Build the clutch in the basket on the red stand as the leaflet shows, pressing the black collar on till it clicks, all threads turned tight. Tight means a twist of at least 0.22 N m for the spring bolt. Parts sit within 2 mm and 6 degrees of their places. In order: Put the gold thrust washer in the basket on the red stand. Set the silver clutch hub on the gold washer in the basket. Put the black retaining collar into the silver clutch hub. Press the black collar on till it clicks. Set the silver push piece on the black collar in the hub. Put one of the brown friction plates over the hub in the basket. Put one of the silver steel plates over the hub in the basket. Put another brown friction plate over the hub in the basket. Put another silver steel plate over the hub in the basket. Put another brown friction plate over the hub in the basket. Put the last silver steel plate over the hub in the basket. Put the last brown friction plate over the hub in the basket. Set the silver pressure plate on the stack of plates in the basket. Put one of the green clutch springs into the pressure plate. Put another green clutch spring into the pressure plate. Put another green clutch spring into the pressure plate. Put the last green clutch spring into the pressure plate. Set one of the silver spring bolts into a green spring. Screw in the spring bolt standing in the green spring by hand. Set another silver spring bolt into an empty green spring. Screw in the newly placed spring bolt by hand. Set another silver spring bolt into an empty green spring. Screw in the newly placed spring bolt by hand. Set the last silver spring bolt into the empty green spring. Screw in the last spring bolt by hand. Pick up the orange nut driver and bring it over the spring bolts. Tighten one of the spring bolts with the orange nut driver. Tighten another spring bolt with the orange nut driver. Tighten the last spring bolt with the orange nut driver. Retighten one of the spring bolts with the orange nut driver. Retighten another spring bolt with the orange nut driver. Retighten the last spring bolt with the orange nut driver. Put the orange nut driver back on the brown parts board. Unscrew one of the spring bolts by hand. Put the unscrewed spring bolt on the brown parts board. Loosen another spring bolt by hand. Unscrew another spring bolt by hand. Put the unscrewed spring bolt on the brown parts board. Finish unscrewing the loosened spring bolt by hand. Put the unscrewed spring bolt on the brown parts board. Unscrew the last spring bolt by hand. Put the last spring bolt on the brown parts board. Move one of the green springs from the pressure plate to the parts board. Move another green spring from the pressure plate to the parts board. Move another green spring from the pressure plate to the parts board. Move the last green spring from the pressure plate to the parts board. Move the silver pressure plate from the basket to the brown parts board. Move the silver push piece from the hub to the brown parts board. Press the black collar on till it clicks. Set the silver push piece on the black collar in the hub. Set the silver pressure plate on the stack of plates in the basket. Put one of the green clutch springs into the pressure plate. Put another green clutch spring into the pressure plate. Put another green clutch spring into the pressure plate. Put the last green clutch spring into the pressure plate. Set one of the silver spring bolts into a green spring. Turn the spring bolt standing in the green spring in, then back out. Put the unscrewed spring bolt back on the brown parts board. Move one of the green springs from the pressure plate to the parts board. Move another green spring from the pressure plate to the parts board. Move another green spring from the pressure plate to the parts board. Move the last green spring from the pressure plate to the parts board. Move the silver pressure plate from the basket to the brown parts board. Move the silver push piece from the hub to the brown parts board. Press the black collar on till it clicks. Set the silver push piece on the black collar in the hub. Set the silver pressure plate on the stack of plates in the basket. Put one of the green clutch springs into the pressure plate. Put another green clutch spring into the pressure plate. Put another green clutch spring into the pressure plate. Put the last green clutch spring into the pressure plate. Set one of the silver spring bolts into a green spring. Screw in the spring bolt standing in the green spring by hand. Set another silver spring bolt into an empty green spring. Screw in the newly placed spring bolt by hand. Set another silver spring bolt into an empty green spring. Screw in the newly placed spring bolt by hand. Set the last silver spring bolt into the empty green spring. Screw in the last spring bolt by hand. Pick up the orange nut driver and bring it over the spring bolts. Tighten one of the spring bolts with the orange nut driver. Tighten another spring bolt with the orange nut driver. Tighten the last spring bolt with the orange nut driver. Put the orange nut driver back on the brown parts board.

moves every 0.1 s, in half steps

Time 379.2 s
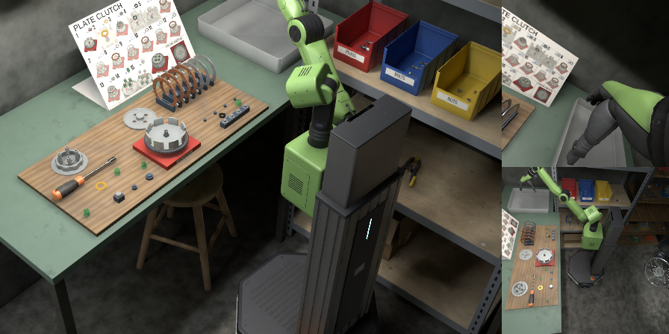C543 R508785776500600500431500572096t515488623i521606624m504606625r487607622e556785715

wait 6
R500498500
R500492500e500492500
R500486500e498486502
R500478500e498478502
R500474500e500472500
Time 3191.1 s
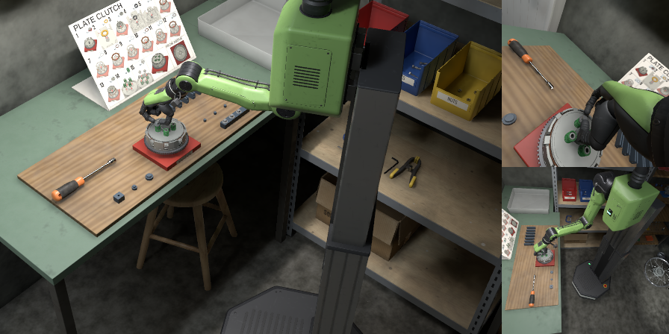C543 R445832657500600500408500540005t518532606i519560608m506544570r490541562e539789634

Rt501506499i500492498
Rt500508498i501490497
Rt498507498
Ri501493497
hold
Rt498507496i502492496
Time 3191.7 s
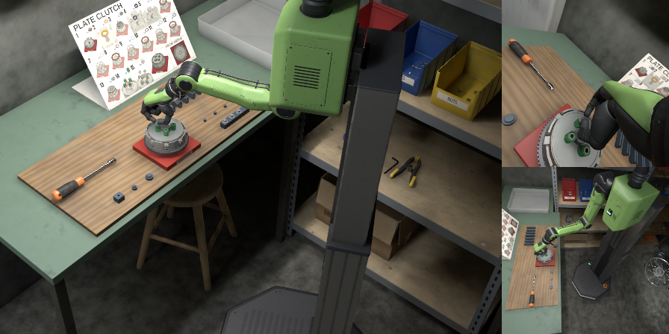C543 R445832657500600500408500540000t518535607i518556608m506544570r490541562e539789634

Rt498508496i503492496
Rt497508496
hold
Rt498509497i500492496
Ri499492496
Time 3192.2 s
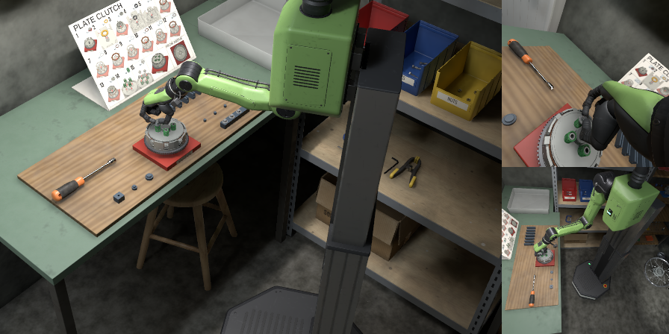C543 R445832656500600500408500540000t514535607i523555608m506544570r490541562e539789634

Rt496501500i502499500
Rt495499500i503502500
Rt496498499
Rt500497500i501504500
Rt505497500i496504500
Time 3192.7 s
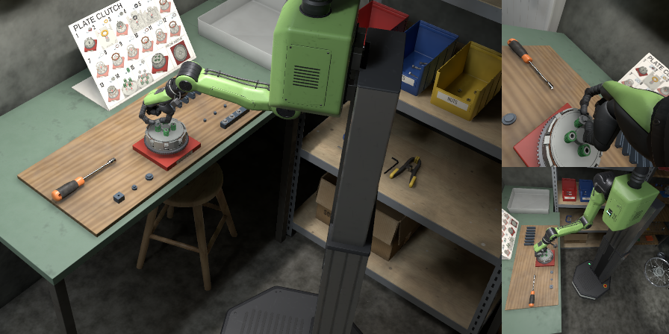C543 R445833657500600500408500540001t509535606i527556608m506544570r490541562e539789634

Rt509497500i492504500
Rt509498500i492503500
Rt506501499i496499499
Rt502504499i499494498
Rt500508498i501490497
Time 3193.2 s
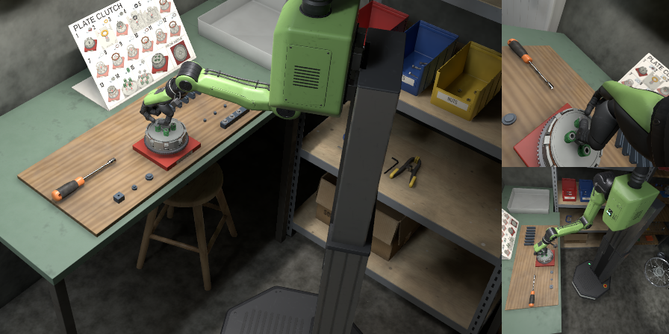C543 R445832657500600500408500540003t520534606i519558607m506544570r490541562e539789634

Rt498507498i501491497
hold
Rt498507497
Rt498507497i502492497
Rt497508497
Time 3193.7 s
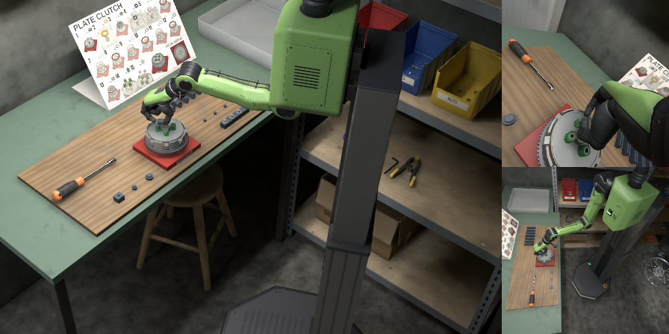C543 R445832657500600500408500540000t518535607i519556608m506544570r490541562e539789634

Ri503492496
Rt497509496i502492496
Ri501492496
hold
Rt497501500i502498500
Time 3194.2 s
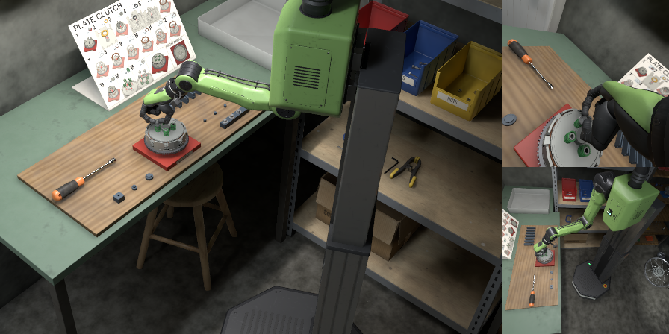C543 R445832657500600500408500540000t514536607i524554608m506544570r490541562e539789634

Rt496499500i503501500
Rt495498499i504503499
Rt499498500i502504500
Rt503497500i497504500
Rt508497500i493504500
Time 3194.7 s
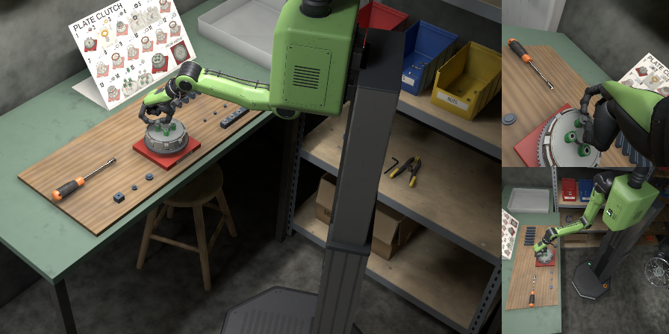C543 R445832657500600500408500540002t510534606i527558608m506544570r490541562e539789634

Rt509498500i491503500
Ri495500500
Rt503503499i498496499
Rt501507498i501491498
Rt500509497i501490497
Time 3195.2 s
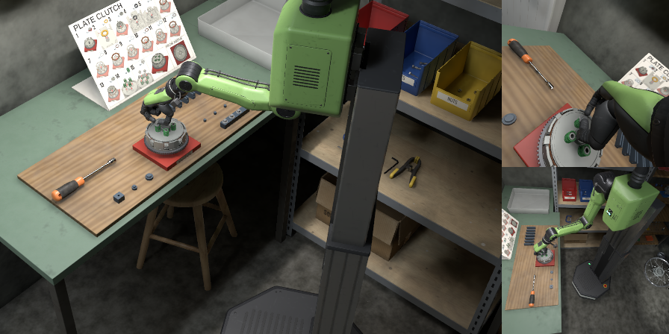C543 R445832657500600500408500540001t519534606i519556607m506544570r490541562e539789634

Rt499507498
hold
Rt498507497i502493496
Ri502492496
Rt497507497
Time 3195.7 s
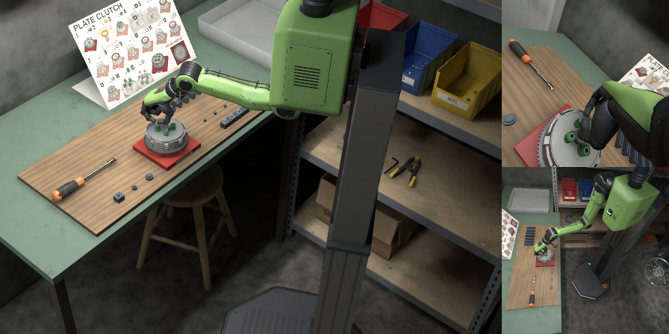C543 R445832657500600500408500539000t517535607i520556609m506544570r490541562e539789634

Rt497508497i502492496
hold
Rt499509496i502492496
Ri500492496
Rt496500499i502499499
